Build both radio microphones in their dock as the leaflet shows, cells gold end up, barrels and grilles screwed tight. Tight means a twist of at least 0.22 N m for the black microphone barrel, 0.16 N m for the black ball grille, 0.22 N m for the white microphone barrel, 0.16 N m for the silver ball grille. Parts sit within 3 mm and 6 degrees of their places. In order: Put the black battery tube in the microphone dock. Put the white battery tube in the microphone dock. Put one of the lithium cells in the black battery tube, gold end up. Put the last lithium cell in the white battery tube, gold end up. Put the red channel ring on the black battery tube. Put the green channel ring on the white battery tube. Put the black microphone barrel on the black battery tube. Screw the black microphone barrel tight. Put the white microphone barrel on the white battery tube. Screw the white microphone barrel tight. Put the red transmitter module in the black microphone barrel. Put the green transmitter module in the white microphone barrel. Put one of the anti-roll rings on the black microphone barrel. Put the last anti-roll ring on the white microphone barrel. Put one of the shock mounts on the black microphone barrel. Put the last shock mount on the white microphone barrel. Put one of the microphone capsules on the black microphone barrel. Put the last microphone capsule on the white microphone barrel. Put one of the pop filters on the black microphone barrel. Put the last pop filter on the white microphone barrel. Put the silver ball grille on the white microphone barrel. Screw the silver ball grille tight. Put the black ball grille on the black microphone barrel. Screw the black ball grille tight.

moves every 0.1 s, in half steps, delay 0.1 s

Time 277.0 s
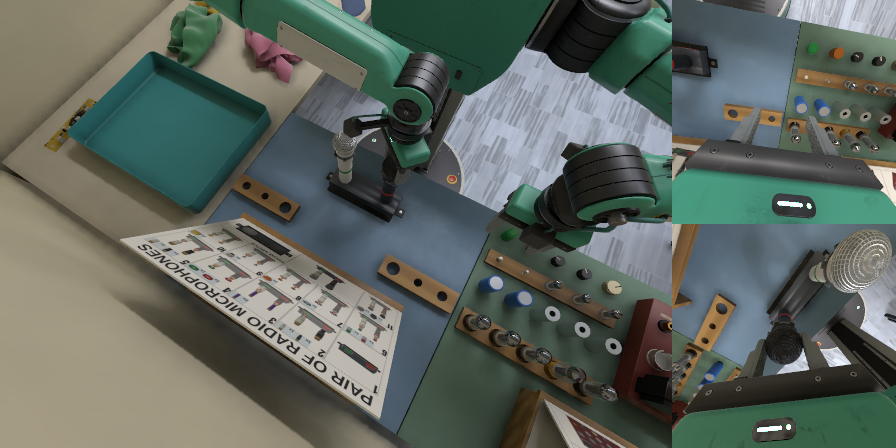C571 R526644327501600500472500596051e446567370 L574641287499600500584500446067e666602290

hold
hold
R501498503500546500504e513480501
R501498503500592500500
R501498503500608500500
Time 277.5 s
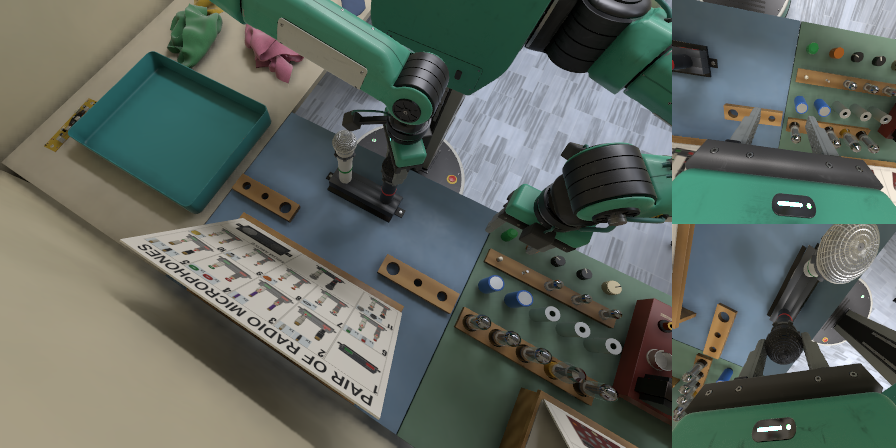C571 R526644327501600501505499600051e448563370 L574641287500600500584500446067e666602290

R498498504498610499500e520464509
R498498504498610499500
R499498502498610499500
R499496502500610500500e531458509
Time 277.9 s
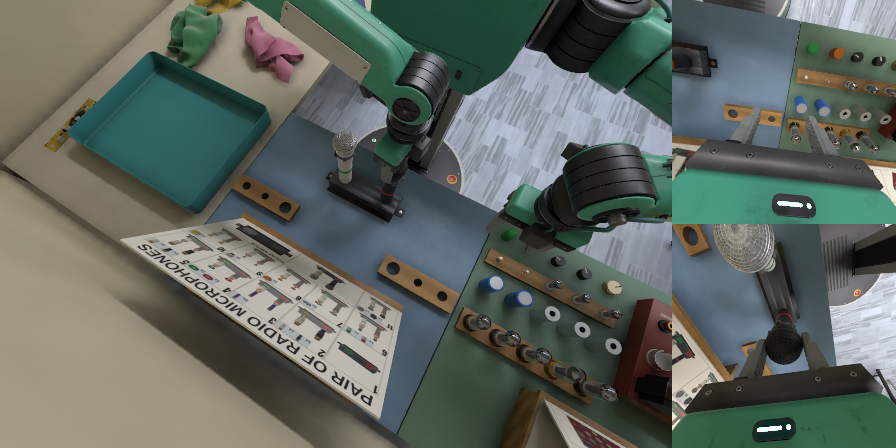C571 R526645327501600500576499564051e452555372 L574641287500600500584500446067e666602290

R499496502500612500500
R499496502497612501500
R498496504497610501500
R498496504498610499500e544454514
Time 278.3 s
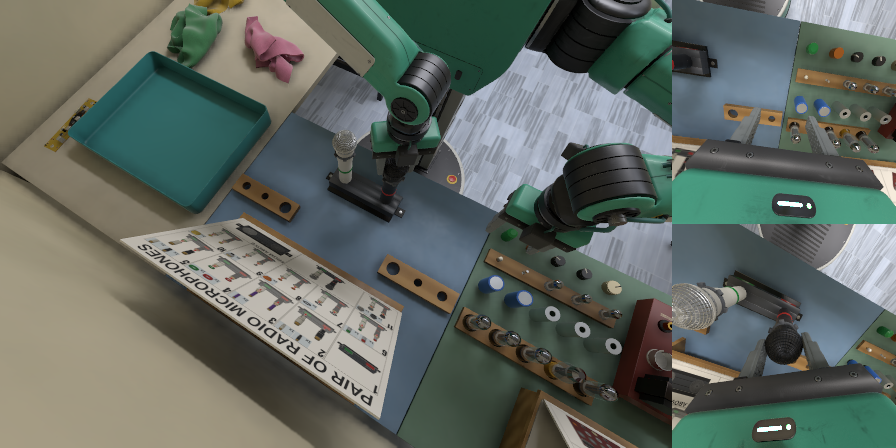C571 R526645327500600500599500487051e459545375 L574641287500600500584500446067e666602290

R499496502500610500500
R501496503500610500500
R499494502498610499500
R499494502498610499500
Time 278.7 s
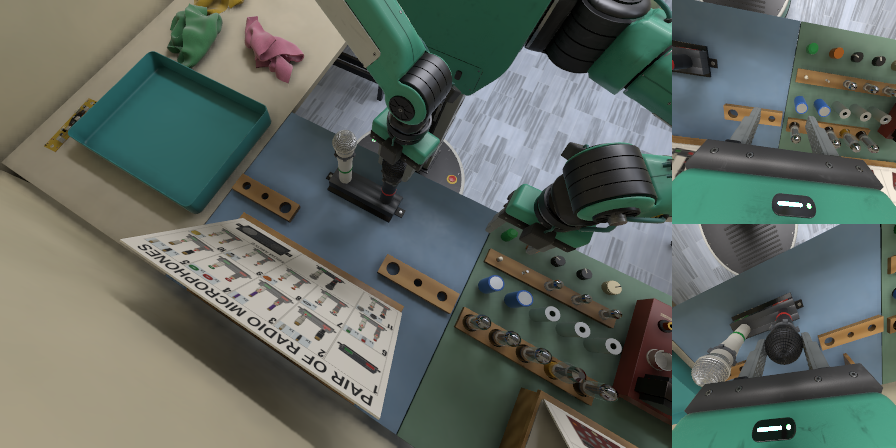C571 R526645327500600501558500418051e470535379 L574641287500600500584500446067e666602290

R501494503498612499500
R501494503498612499500
R499494502498604499500
R499496502498578499500
